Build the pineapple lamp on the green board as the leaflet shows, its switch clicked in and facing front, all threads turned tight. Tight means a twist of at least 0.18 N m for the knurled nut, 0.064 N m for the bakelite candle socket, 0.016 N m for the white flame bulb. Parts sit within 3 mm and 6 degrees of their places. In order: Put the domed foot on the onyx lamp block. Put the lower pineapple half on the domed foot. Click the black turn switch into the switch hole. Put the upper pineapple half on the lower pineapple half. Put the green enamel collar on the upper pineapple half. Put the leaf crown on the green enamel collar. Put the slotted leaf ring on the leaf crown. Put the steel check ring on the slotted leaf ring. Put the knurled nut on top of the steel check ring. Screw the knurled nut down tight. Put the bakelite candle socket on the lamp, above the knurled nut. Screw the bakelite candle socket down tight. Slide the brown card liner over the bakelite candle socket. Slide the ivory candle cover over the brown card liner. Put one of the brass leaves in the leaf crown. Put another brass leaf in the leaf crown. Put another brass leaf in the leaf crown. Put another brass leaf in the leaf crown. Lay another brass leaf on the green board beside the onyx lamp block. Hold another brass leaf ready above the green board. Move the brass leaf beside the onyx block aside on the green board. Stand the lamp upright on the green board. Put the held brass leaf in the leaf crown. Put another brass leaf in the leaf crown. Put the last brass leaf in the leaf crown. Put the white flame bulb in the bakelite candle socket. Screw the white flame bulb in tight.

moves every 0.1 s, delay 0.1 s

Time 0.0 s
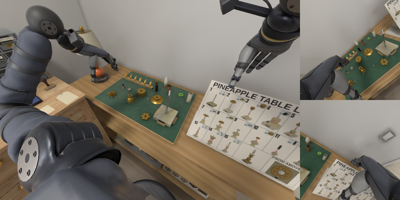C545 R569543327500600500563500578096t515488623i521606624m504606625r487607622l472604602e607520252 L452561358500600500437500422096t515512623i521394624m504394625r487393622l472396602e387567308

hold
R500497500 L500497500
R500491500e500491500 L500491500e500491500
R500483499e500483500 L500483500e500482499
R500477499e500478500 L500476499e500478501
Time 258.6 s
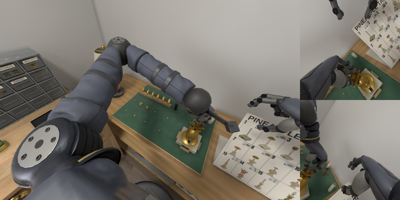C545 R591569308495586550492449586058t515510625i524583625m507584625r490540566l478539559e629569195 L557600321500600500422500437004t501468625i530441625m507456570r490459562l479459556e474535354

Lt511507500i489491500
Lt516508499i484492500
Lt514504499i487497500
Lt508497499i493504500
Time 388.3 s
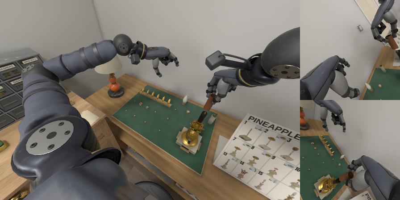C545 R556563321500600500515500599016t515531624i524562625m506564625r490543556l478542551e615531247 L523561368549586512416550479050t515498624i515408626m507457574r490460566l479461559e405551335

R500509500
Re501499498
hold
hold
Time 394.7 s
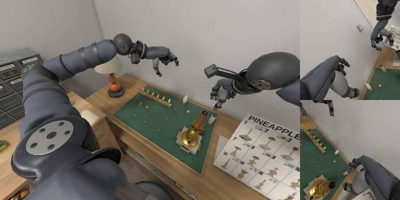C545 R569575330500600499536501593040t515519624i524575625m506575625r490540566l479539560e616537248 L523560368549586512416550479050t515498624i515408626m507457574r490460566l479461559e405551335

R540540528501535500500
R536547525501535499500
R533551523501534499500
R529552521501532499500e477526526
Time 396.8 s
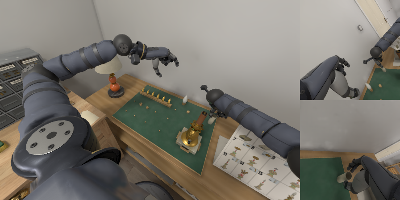C545 R600630352500600499597500524032t515525624i524571625m506572624r490540565l479539559e596565269 L523561368549586512416550479050t515498624i515408626m507457574r490460566l479461559e405551335

R500504500
Ri500501500
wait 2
Rt500507500i500491500m500492500
Rt500511500i500488500m500489500
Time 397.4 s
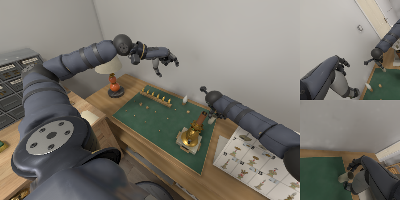C545 R600632352500600500597500524035t515522624i524572625m506572625r490540566l479539560e595567269 L523561368549586512416550479050t515498624i515408626m507457574r490460566l479461559e405551335

Rt500511500m500490500
Rt500502499i500500499m500500499r500500499l500500499
Rt500507498i499499499m500498498r500500497l500500498
Rt501512496i499497498m500496497l501500497
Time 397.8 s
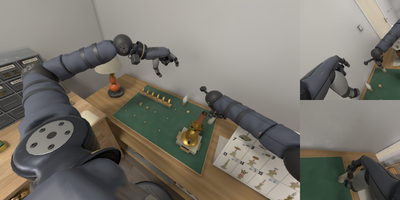C545 R600632352500600500597500524022t515527625i524563626m507565626r490540566l479539560e595567269 L523561368549586512416550479050t515498624i515408626m507457574r490460566l479461559e405551335

Rt501511497r500500497
Rt501511497i499494498m499493498r500500497l501501497
Rt500506499i500496500m499494499r500500497
Rr500500497l500500498
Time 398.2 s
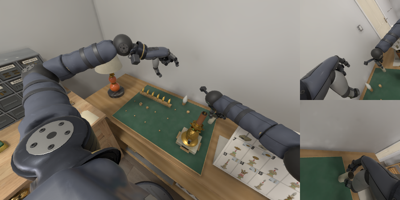C545 R600632352500600500597500524020t516529624i523564625m506566625r490540562l479539557e595567269 L523561368549586512416550479050t515498624i515408626m507457574r490460566l479461559e405551335

R500495499r500500497l500500498
R500488499t500508498m500496498l500500498
R500477500i499498499r500501497l500501498
R500466500500499500500e507480498
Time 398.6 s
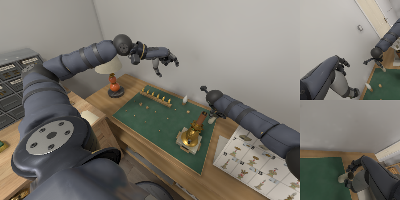C545 R600630352500600500597500524021t515528624i524563626m506565625r490540559l479540554e596566269 L523561368549586512416550479050t515498624i515408626m507457574r490460566l479461559e405551335

R499454499500494500500e513472494
R497443497500487500500r499501499l500501499e519467487
R491437493500480501500e522465483 Le499497499
R484437488500476501500e522464479
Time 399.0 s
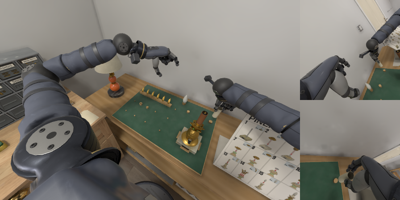C546 R599611351500600500594500533021t515528624i523564625m506565625r490541557l478541552e601555266 L523561368549586512416550479050t515498624i515408626m507457574r490460566l479461559e405551334

R475443481500474500500t500510498i500496499m500495499r500502499l500501499
R466447477500473500500t500511497i500495499m500494498
R461453473499472500500
R457458470499472501500t501512497i499494498m500492497
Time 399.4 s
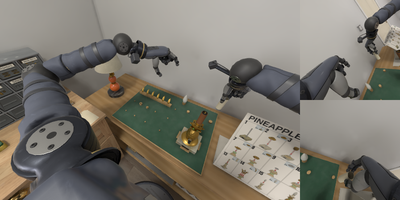C545 R589585344500600501575499566020t515529624i524563625m506566625r490543556l478542551e610540256 L523560368549586512416550479050t515498624i515408626m507457574r490460566l479461559e405551335

R456460469499473501500e508481484
R456461469499474501500e505481487
R458466471500478501500e502483491
R463474475500485501500
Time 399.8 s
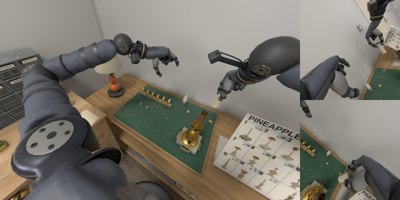C545 R570567331500600500543500590020t515529624i524562625m506565625r490543556l478542551e614532249 L523560368549586512416550479050t515498624i515408626m507457574r490460566l479461559e405551335

R471486480499491501500
R480501486
R489510493499499500500t501511497i499497499m500494498
R495513498t501509498
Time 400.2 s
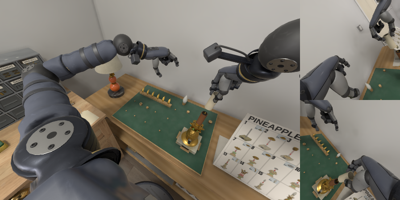C545 R558561322500600500529500596020t515529624i524562625m506565625r490543556l478542551e614529249 L523561368549586512416550479050t515498624i515408626m507457574r490460566l479461559e405551335

R499510499
R500505500
R500501500
hold
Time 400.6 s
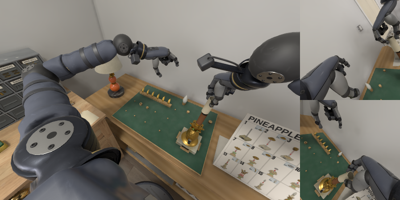C545 R556565321500600500528500596020t515528624i523563625m506565625r490543556l478542551e613531249 L523561368549586512416550479050t515498624i515408626m507457574r490460566l479461559e405551335

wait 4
R499501499500500499500
R499501499500500498500
R499501499500500498500
R499501499500500498500
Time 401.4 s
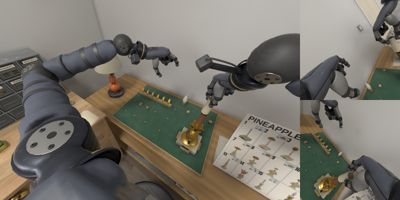C545 R556565321502600499528500596020t515528624i523563625m506565625r490543556l478542551e613530250 L523561368549586512416550479050t515498624i515408626m507457574r490460566l479461559e405551335

R499501499
Rt500509498i500497500
hold
hold
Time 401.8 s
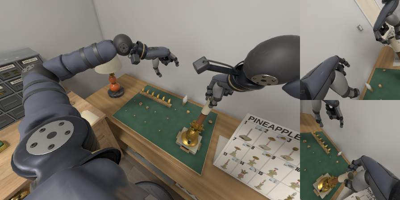C545 R556566321503600500528499596020t515528624i523563625m506565625r490543556l478542551e613530250 L523561368549586512416550479050t515498624i515408626m507457574r490460566l479461559e405551335

R500500499500499500500
R500501499500496500500
R500502500500492500500
R500503500500488500500
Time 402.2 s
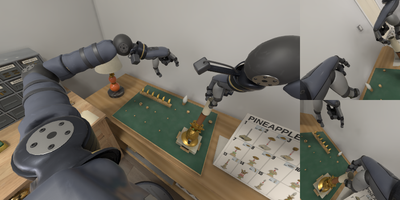C545 R556566321504600500526500597020t515528624i524563626m506565625r490543556l478542551e613531250 L523561368549586512416550479050t515498624i515408626m507457574r490460566l479461559e405551335

R501502499500486500500
R501501499500488500500
R500501500500493500500
R500501500501503500500
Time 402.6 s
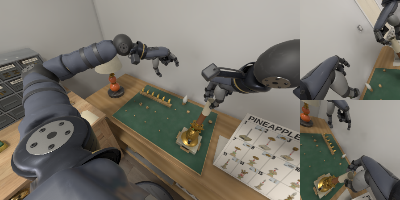C545 R556567321504600500508500600020t515528624i524563626m506565625r490543556l478542551e616534247 L523561368549586512416550479050t515498624i515408626m507457574r490460566l479461559e405551335

R500501500500511500500
R499501500500515500500e492490507
R500502500500515500500
R500503500500510500500
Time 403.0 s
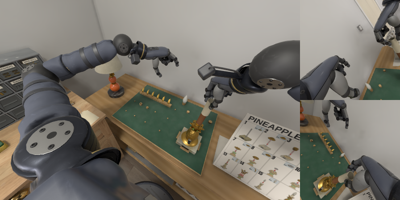C545 R556567321504600500520499598020t515528624i524563626m506565625r490543556l478542551e614532249 L523561368549586512416550479050t515498624i515408626m507457574r490460566l479461559e405551335

R500504500t501510497
R500506500t501512497i499497499
R500500500t502513497i499496499m500493498
hold
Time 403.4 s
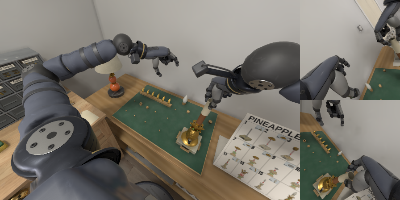C545 R556568321504600500528499596020t515529624i524562625m506565625r490543556l478542551e613531250 L523560368549586512416550479050t515498624i515408626m507457574r490460566l479461559e405551335

hold
Rm500492497
Rt500512497
hold
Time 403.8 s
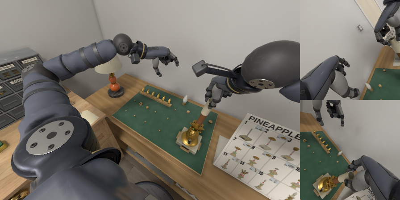C545 R556567321504600500528499596020t516529624i524563626m507565625r490543556l478542551e613531250 L523561368549586512416550479050t515498624i515408626m507457574r490460566l479461559e405551335

R500500500500498500500t500508498i500497499m499493498
R500499500500489500500
R500497499500481500500
R501498499500483500500
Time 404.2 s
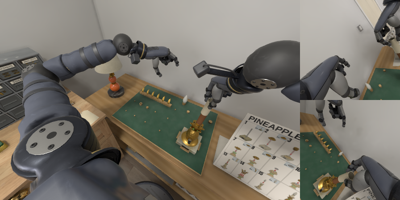C546 R556567321504600500521499598020t516529624i524563626m506565626r490543556l478542551e614532249 L523560368549586512416550479050t515498624i515408626m507457574r490460566l479461559e405551335

R501500500500491500500
R500501500500502500500
R500501500500512500500
R499502500500516500500
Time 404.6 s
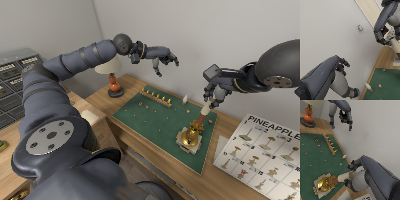C545 R556567321504600500508499600020t516529624i524563625m506565626r490543556l478542551e616534247 L523560368549586512416550479050t515498624i515408626m507457574r490460566l479461559e405551335

R500503500500515500500
R500502500500509500500
R500503500500504500500
R500505500t500510497
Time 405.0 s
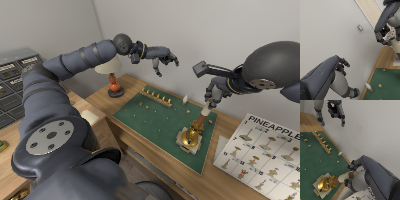C545 R556567321504600500527499596020t516529624i524563625m506565626r490543556l478542551e613531250 L523560368549586512416550479050t515498624i515408626m507457574r490460566l479461559e405551335

R501506500t500511497i499497499m500493497
R501506500t500512497i499496499
Rm500492497
Rt499510497i499497499m500493497
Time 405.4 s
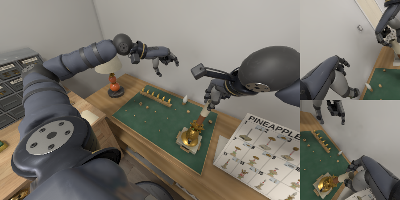C545 R556569321504600500529499596020t516529624i524563625m506565625r490543556l478542551e613532250 L523561368549586512416550479050t515498624i515408626m507457574r490460566l479461559e405551335

Rt499509498m500494498
R500500499i499498500
R500504500
R500510500
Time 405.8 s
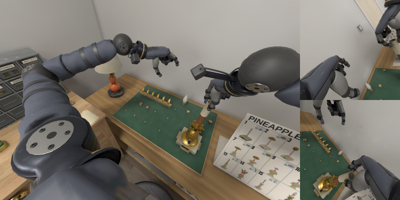C545 R556569321504600500528499596020t515529624i523563625m506565625r490543556l478542551e613532250 L523560368549586512416550479050t515498624i515408626m507457574r490460566l479461559e405551335

R500518499e502507500
R500524499e503511500
R500525500e502512501
R500522500e502512501
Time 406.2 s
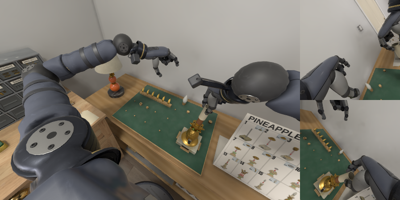C545 R556577321504600500528499596020t515529624i523563626m506565625r490543556l478542551e614536251 L523561368549586512416550479050t515498624i515408626m507457574r490460566l479461559e405551335

R500515500e502508500
R500509499e501505500
Re500501500
R500501500
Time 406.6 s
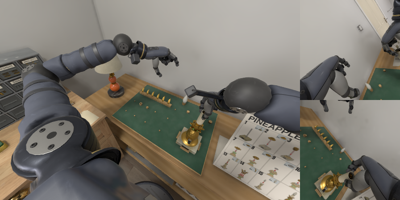C545 R556584321504600500528499596020t515529624i523563626m506565625r490543556l478542551e614539251 L523561368549586512416550479050t515498624i515408626m507457574r490460566l479461559e405551335

hold
hold
hold
Re500511502
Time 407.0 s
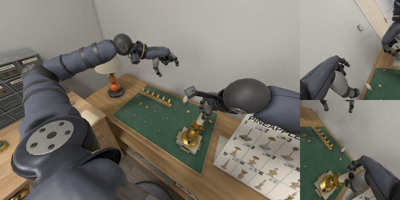C545 R556584321504600500528499596020t515529624i523563626m506565626r490543556l478542551e614539251 L523561368549586512416550479050t515498624i515408626m507457574r490460566l479461559e405551335

Re499525505
Re498530506
Re498530505 Le500500500
Rt500505499i500498499m500496499e497523504 L501502501t501491500i500507500
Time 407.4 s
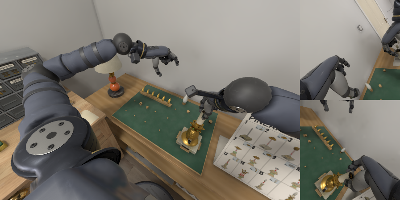C545 R556583321504600500528499596020t515529624i523563626m506565626r490543556l478542551e614547252 L523560368549586512416550479050t515498624i515408626m507457574r490460566l479461559e405551335

R501499499t500501500i500499500m500499500 L502507503t501487500i500511500
Rt500499500i500502500m500501500 L506517508499498503500t500487500i500511500
Rt500497500i500503500m500503500 L511528514498494508500t500489500i500511500
R501497500t500496500i499504500m500503500 L515537519497489515500t500490500i500512500
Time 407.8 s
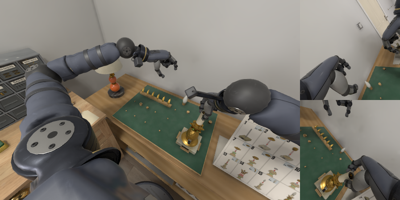C545 R556584321504600500528499596023t515528625i523564626m506567626r490543556l478542551e614554253 L525566370546588512415547477032t515485624i515420626m507457574r490460566l479461559e407551336

R501490500t500493500i500509500m500507500r500499502l500499501 L518541521495485521500t500491500i500507500
R501481499501500500500t500493500i500510500r500498504l500499502 L519540522493482524500t500499500i500506500
R501472498504502499500i501507499m500505499r500496505l501498505 L519540523491481525500t500498500
R505474494509504497500i500502499m500502499r500498506l501499503 L518541523490481524500i500504499
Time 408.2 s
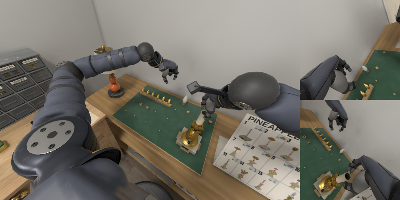C545 R556578320504600501529498596038t515521625i523574626m506574626r490542559l478541552e614552253 L531584379514599510413517454019t515477624i515430626m507457574r490460566l479461559e422554346

R512489490515507495500r500500504l501498505 L518543524488482524500t500488498i501512497m500500498r500500498l500500498
R517506486520509493500r500501503 L518543524486482523500t500499500i500502500m499500500r500500501l501500500e567500515
R518519485524511491500r500500502 L518542523485483521500t501493499i501507499m500500499r500500499l500500499
R517524485525512489500r500500502l500500502 L515541522486484519500t500504501i499494501m500500501r500500501l500500501
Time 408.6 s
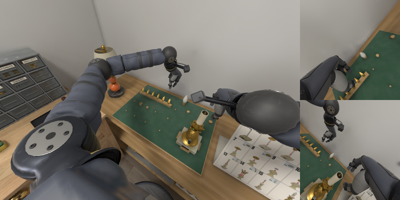C545 R562575317514596525538472588041t515519625i523575625m506575625r490541564l479539558e617550249 L537602389479597489429477433010t515472624i516437625m506457573r490460565l479461559e449554355

R514525486525512487500r500500502 L512542519487487516500
R512525488523511487500e497519502 L509539515489490512500
R508519492517508490500 L504529508493494507500
R506512495511506493500 L501517503
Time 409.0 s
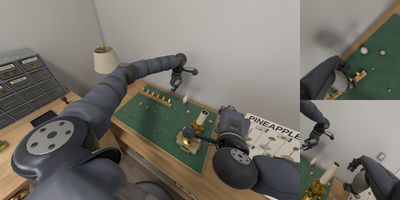C546 R569585312536578552543437565041t515519625i523575625m506575625r490540566l478539559e618559246 L541619395463586466449450429014t515474624i515432625m506457574r490460566l478461559e475559354

R503509496509504494500e496523500 L499511500500499500500
R502509497508503494500e493556487 L498509500500499500500
R505510496507505494500e492565480 L499510500
R509512495508506494500e493545482 L500511499
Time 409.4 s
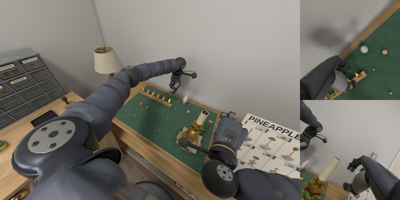C545 R571589311546567559540426553041t515519625i523575625m506575625r490540566l478539559e616572245 L541624396463586464451449429015t515474624i515432625m506457574r490460566l478461559e480562353

R511516493511506492500e495530483 L499510498500500500500
R511520492511506490500e496526482 L497508498
R509517493507504493500e498520484 L498504499
R506511496504501497500e500512487 L500501499
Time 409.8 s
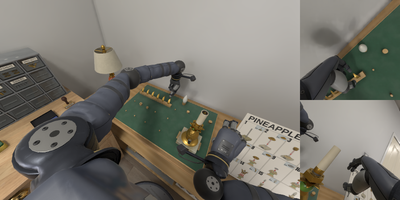C545 R576596308558552563535415539041t515519625i523575625m506575625r490540566l478539559e614589237 L540628395463586464451449429015t515474624i515432625m506457574r490460566l478461559e479564353

R503506498
hold
hold
L499501500t500498500
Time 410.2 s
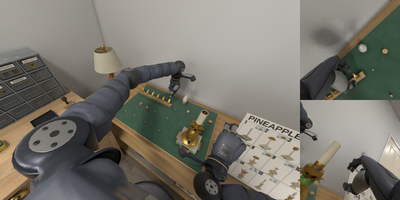C545 R577597307559550564534413537041t515519625i523575625m506575625r490540566l478539560e614592234 L540628395463586464451449429015t515474624i515432625m506457574r490460566l478461559e479564353

L499505500499499501500t500496500i500502500
L498510499498498501500t501485496i502512497m500500498r500500498l501500499
L498514498497498501500t500496499i500503499m500499500r500500501l501500500
L497516497t501488497i501511497m500500498r500500499l500500499
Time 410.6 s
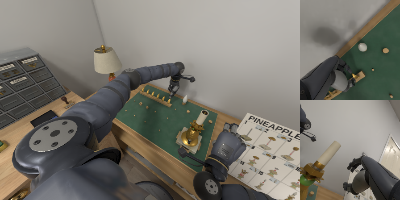C545 R577597307559550564534413537041t515519625i523575625m506575625r490540566l478539559e614591234 L540630395463585462453447429007t515469624i516436625m506457574r490460565l479461559e479565353

L497514497499499500500t502483494i503516494m500500497r500500497l500500497
L497509498t502482493i503517494r500500497
L498504499t499513504i498489504m500500502r500500502l500500502
Lt499518504i497481506m500500504r500500502l500500502
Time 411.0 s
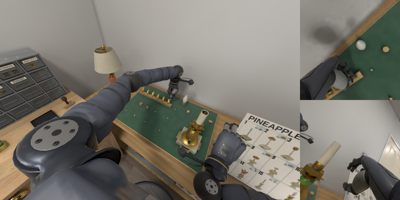C545 R577597307559550564534413536041t515519625i523575625m506575625r490540566l478539559e614592234 L539635394463584460454446430000t515457620i518450620m507457570r490460563l479461556e480568353

Lt500520504i496480505m500500502r500500502
Lt500508501i498494501m500500501r500500501l500500501
Lt500493500i500505500
Li501508500
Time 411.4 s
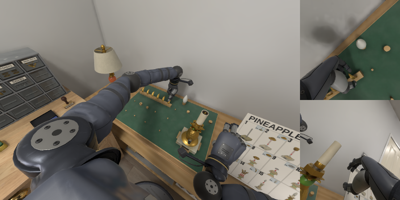C546 R577597307559550564534413537041t515519625i523575625m506575625r490540566l478539559e614591233 L538637394463584460454446430017t515476625i514431626m507457574r490460565l478461559e479568352

Li501507500
Lt500495500i501507500
Lt500496500i501507500
Lt500496500i501507500
